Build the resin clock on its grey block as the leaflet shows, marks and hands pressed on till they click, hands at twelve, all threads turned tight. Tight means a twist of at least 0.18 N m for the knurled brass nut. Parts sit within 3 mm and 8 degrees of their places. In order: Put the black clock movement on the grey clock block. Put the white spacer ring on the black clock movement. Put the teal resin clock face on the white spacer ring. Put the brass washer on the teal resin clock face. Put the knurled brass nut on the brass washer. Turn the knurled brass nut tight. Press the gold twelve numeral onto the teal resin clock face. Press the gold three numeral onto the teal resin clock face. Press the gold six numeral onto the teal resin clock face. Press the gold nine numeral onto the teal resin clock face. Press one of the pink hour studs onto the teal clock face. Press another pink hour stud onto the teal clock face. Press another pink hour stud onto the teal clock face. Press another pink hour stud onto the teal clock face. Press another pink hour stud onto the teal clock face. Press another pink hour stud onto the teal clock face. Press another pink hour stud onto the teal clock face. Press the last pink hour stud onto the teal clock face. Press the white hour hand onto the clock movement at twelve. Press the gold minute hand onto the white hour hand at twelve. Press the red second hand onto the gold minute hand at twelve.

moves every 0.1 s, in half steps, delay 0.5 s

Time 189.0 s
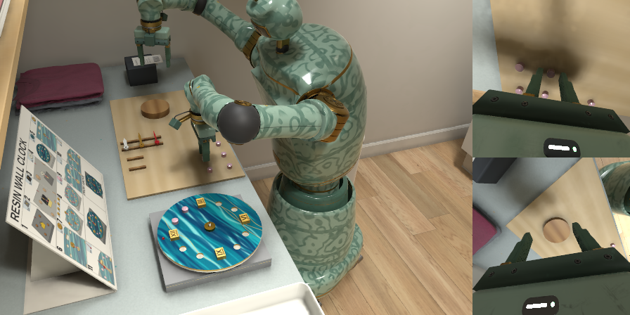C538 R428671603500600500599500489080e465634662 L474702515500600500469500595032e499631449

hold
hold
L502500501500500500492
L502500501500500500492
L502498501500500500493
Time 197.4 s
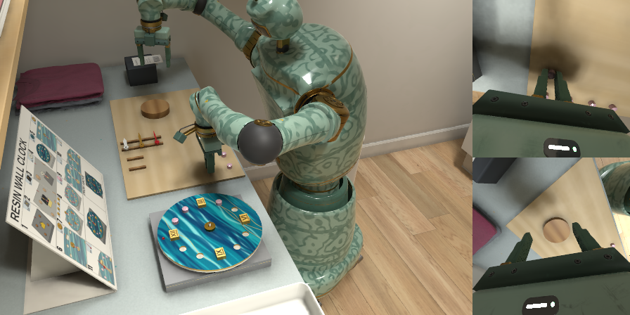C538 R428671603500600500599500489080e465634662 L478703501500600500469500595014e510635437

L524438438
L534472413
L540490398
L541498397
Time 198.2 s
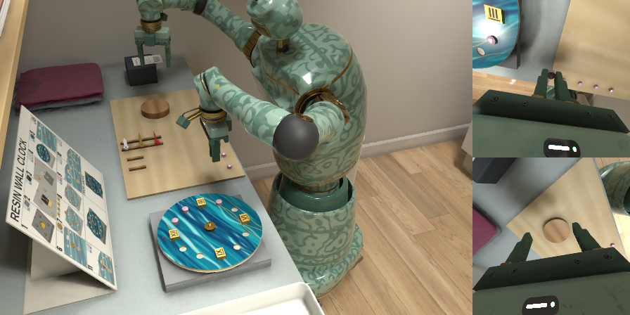C538 R428671603500600500599500489080e465634662 L485682482499600501469499595014e533628427

L525532436
L514542467
L506530490
L504510498498500499500
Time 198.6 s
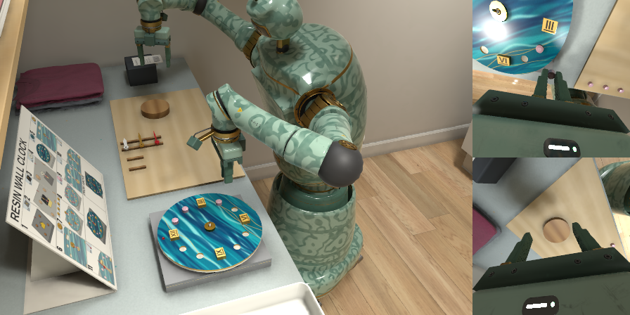C538 R428671603500600500599500489080e465634662 L492682462499600500469500595014e549636421

hold
hold
L499506497
L499510497
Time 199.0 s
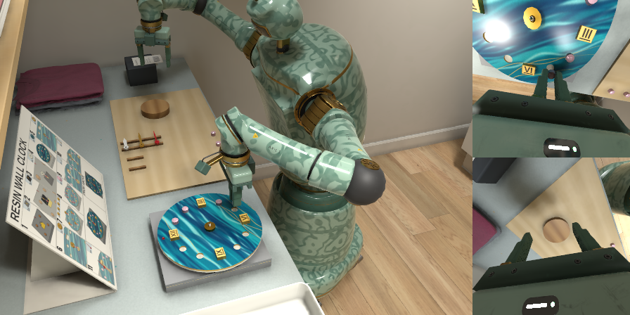C538 R428671603500600500599500489080e465634662 L497689450500600500469499595014e561646418

L498510499
L498508499
L500508500
L502508501
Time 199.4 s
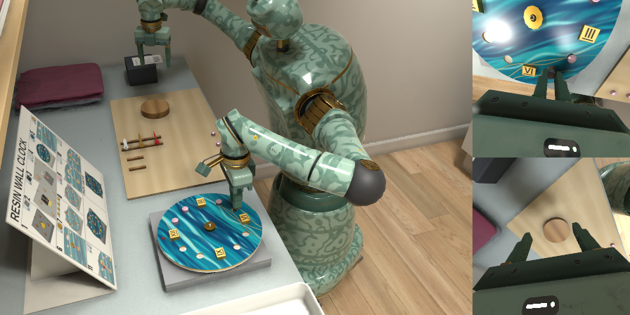C538 R428670603500600500599500489080e465634662 L497690450500600500469500595014e561647418

L503508499
L503510499
L503512499
L503516499
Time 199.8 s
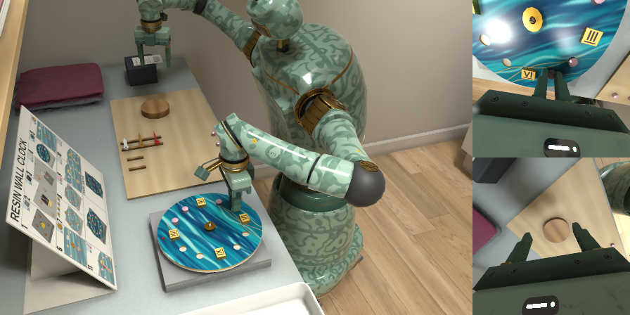C538 R428671603500600500599500489080e465634662 L496692450500600500469500595014e561647418

hold
hold
hold
L503508499
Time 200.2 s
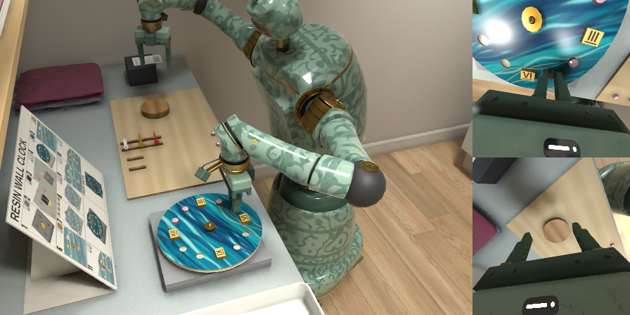C538 R428671604500600500599500489080e465634662 L496693450499600500469500595014e561648418

L503502499
L503500499
L503500499500500500513
hold
hold
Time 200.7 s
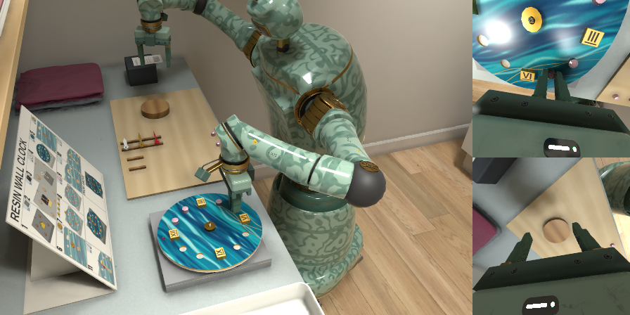C538 R428671604500600500599500489080e465634662 L496693450499600499469500595014e561648418

hold
L501494503
L500470504
L496448514500500500505
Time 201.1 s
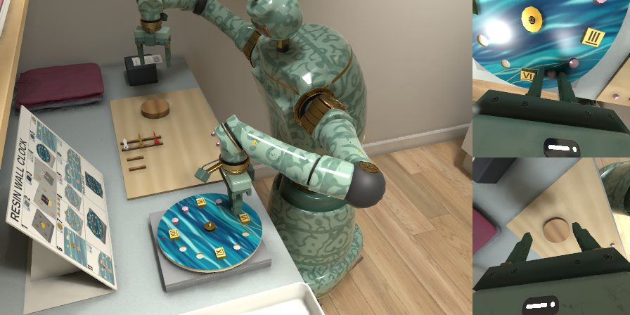C538 R428670603500600500599500489080e465634662 L496693449500600500469500595027e561648418

L491448548
L486464580
L484480597
L482494603
L483500606
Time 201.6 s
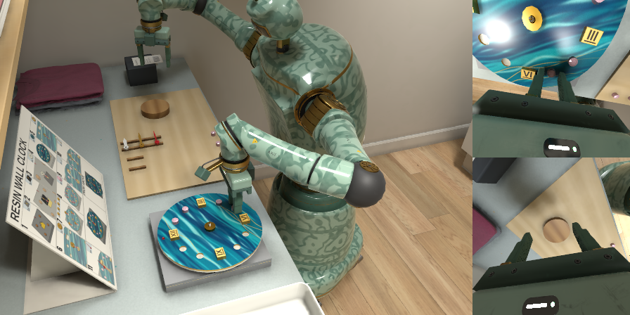C538 R428670603500600500599500489080e465634662 L496689450500600500469500595028e560645418

L482500607
L480500606500500500500
L480500606
L480500606
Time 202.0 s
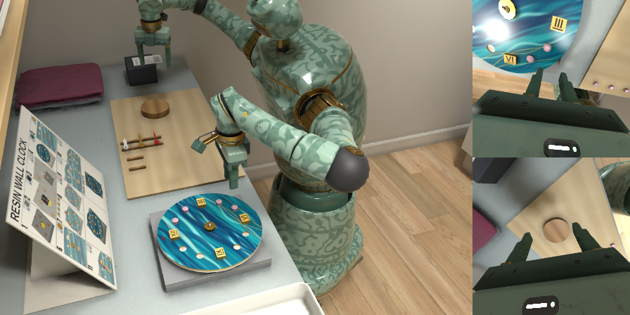C538 R428670603500600500599500489080e465634662 L493682465500600500469500595032e550637420

L481498605
L481498605
L481500605
L480500606
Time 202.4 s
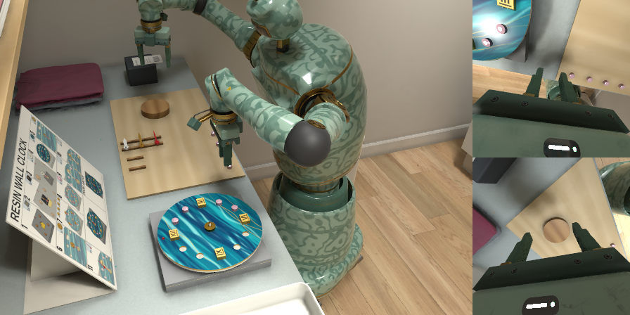C538 R428670603500600500599500489080e465634662 L490682488500600499469501595032e530627428

L481500605
L481502605
L481508602501500503500
L483536585
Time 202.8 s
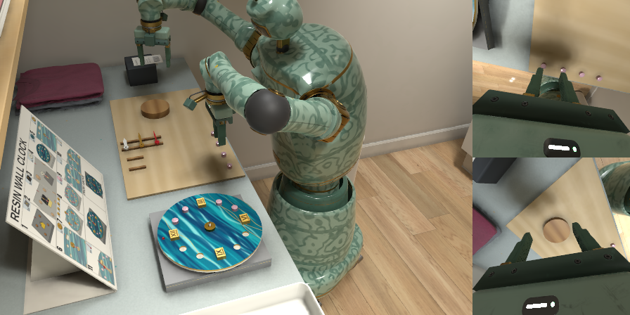C538 R428670603500600500599500489080e465634662 L486682511501600499469501595032e512618444

L487562566
L493566535
L497556512
L502532501
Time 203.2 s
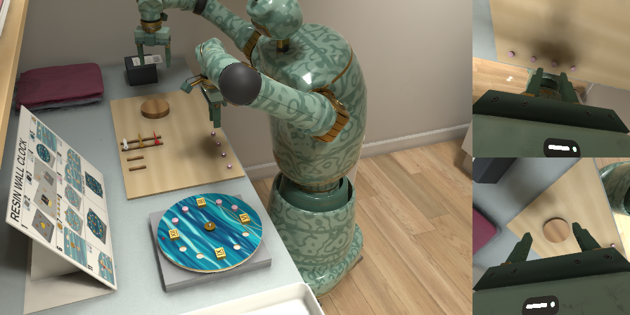C538 R428670603500600500599500489080e465634662 L481683537501600499469501595032e496613471

hold
hold
hold
L500510500
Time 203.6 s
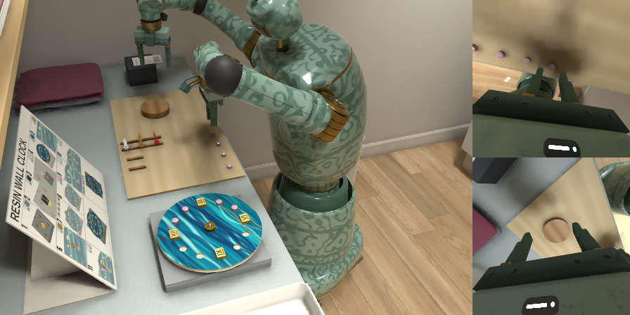C538 R428671603500600500599500489080e465634662 L479695549501600499469501595032e489620480

L502520501
L504522500
L504520500
L504512500
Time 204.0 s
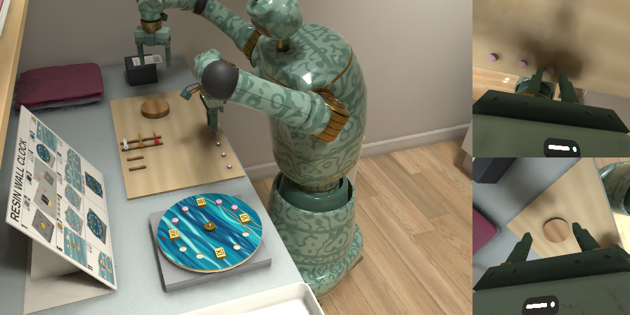C538 R428670603500600500599500489080e465634662 L479698549500600500469500595032e489621480

hold
hold
hold
L500498500502500501483
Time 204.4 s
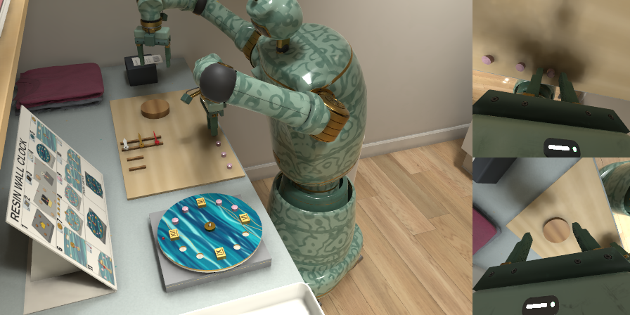C538 R428671603500600500599500489080e465634662 L479702549500600500469500595032e488623480

hold
hold
hold
L502500501500500500492
L502500501500500500492
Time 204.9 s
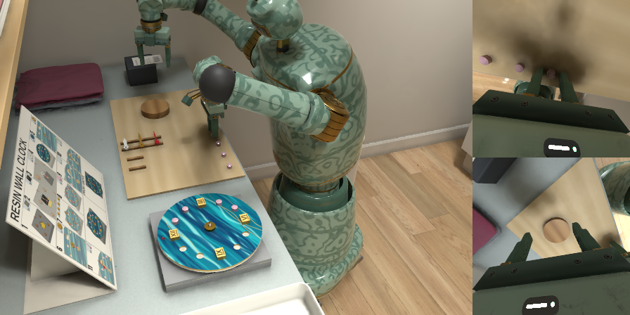C538 R428671603500600500599500489080e465634662 L480703549500600500469500595032e487623480

L500498500500500500493
L500498500500500500493
L500484500500500500493
L502456501
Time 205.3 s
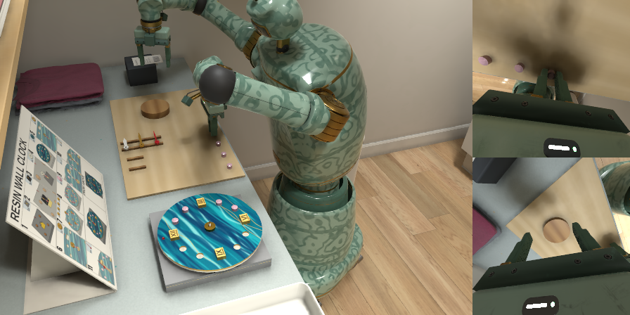C538 R428671603500600500599500489080e465634662 L480703549500600501469499595014e487624480

L504428493
L506412478
L511424453e539464453
L518454425e541482424
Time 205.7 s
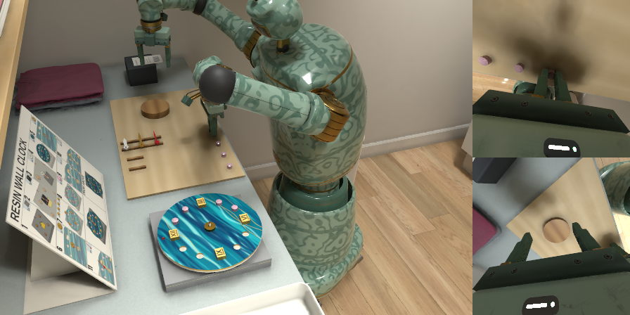C538 R428671603500600500599500489080e465634662 L480702549500600501469499595014e487624480

L522478402e545500406
L524492394
L523500396
L523502396
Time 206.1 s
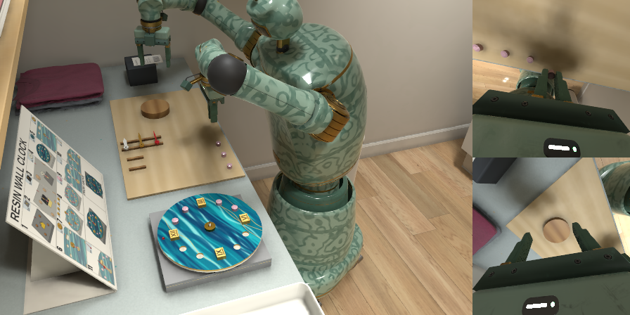C538 R428670603500600500599500489080e465634662 L480687545499600501469499595014e493616477

L525500397
L525500397
L523500396499500497500
L524502394
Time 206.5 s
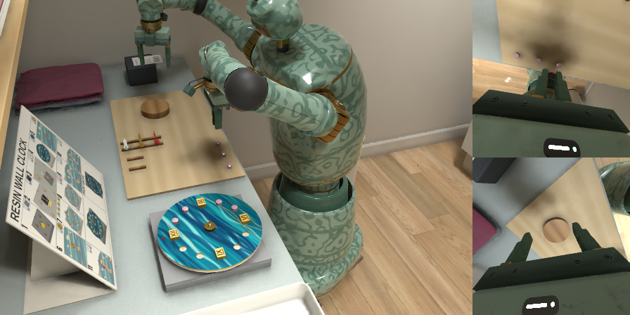C538 R428671603500600500599500489080e465634662 L485682522499600501469499595014e506615452

L525502397
L525502397
L523500396
L521502395
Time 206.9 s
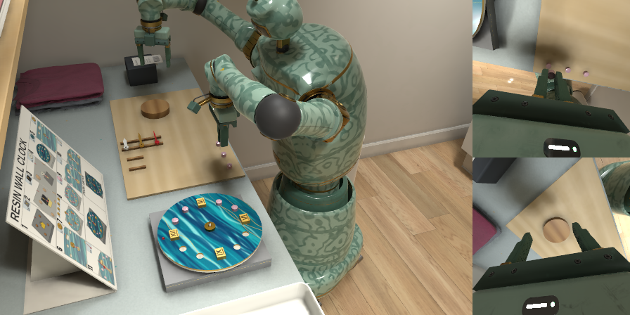C538 R428671603500600500599500489080e465634662 L489682502499600501469499595014e519620438

L523502396498500499500
L523500396
L524502394
L522502393
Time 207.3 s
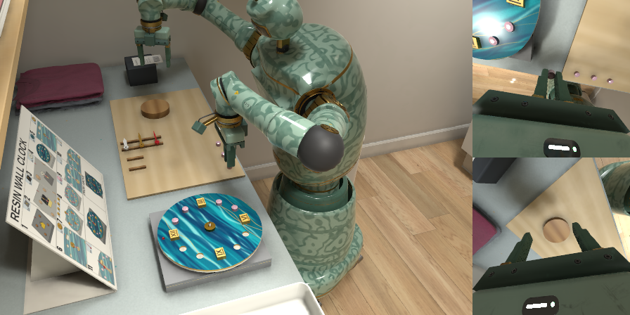C538 R428671603500600500599500489080e465634662 L494682476499600501469499595014e544632422

L520504396
L522512397498500499500
L519524419
L512538451
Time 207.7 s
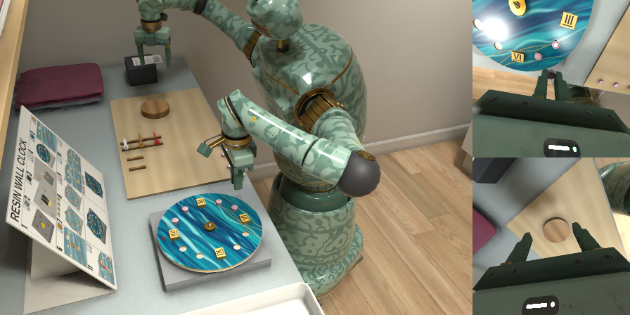C538 R428670603500600500599500489080e465634662 L499682453499600501469499595014e562644419

L505534480
L503516495
hold
hold
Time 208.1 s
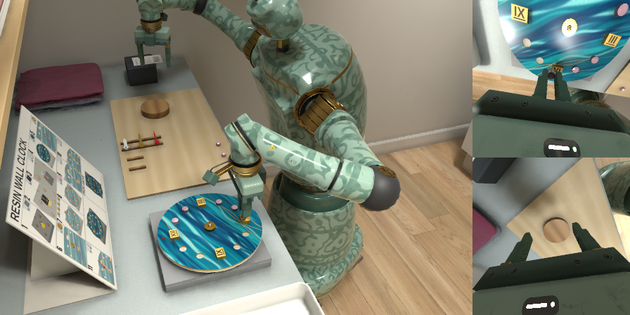C538 R428670603500600500599500489080e465634662 L503684433499600501469499595014e570651419

hold
L499508497
L496514495
L497512498
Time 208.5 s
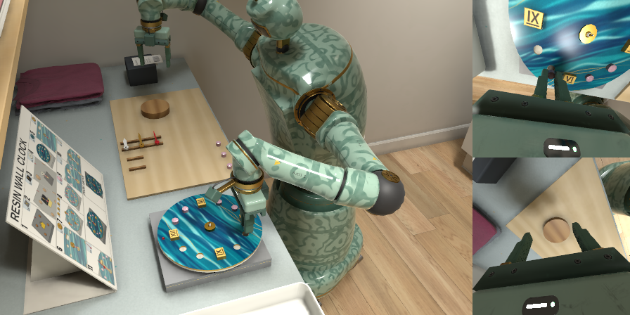C538 R428671603500600500599500489080e465634662 L503689429500600500469500595014e573654419

L498508499
L500508500
L500508500
L502508501
L502512501
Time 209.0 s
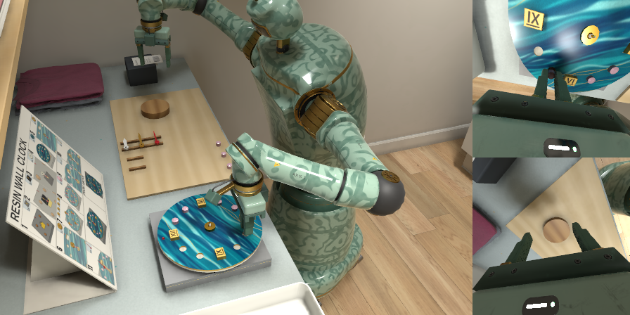C538 R428670603500600500599500489080e465634662 L503691429500600500469500595014e573654419

L502516501
L502518501
L501518498
hold
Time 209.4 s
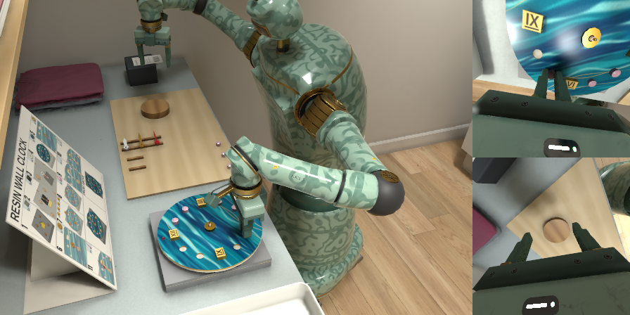C538 R428670603500600500599500489080e465634662 L502693428500600500469500595014e573654419

hold
L501508498
L501502498
L500500500
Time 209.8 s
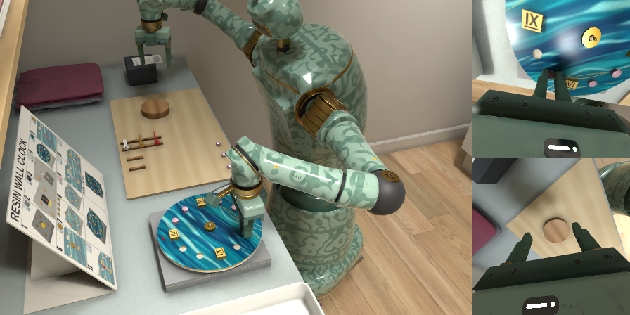C538 R428670604500600500599500489080e465634662 L502693429499600500469500595014e573654419

L500500500500500500513
hold
hold
hold
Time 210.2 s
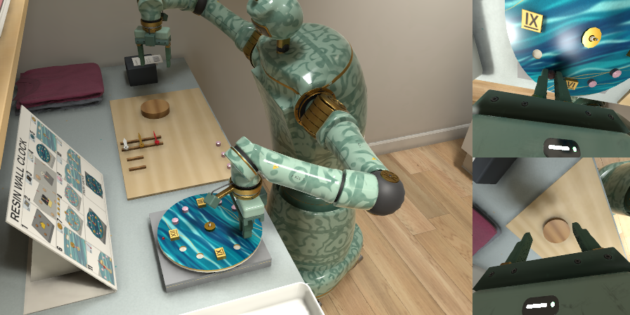C538 R428671603500600500599500489080e465634662 L502693429500600500469500595014e573654419

L502494501
L500472504
L497450512499500502505
L493450544
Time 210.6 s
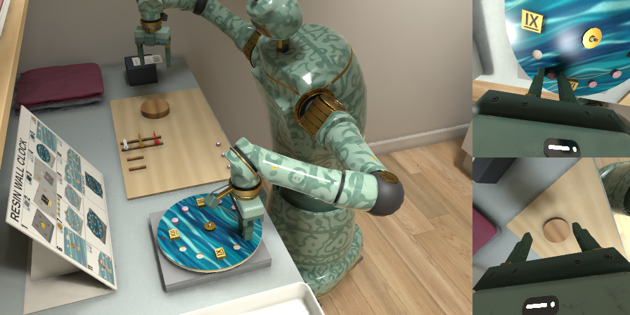C538 R428670603500600500599500489080e465634662 L502693428500600500469500595027e573654419

L486462577
L483480594
L483492598e452458503
L484498599501500498500
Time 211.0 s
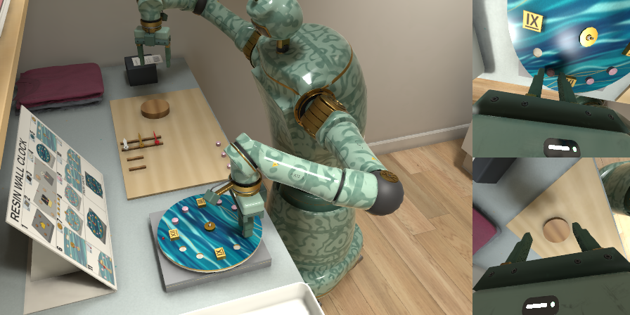C538 R428670603500600500599500489080e465634662 L502689429500600500469500595027e572654419

L483498601
L482500603
L481500602
L482500603502500501500
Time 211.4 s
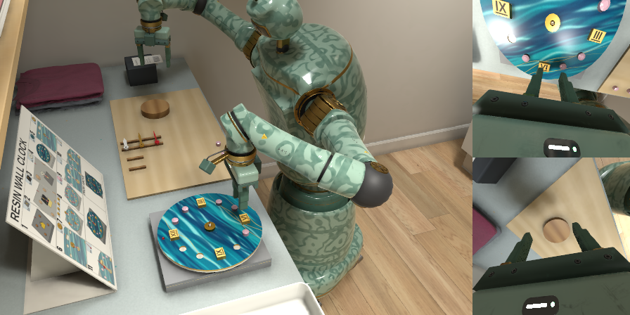C538 R428671603500600500599500489080e465634662 L499682446499600500469500595032e565648418

L482500600
L481500602
L480500604
L481498602502500501500
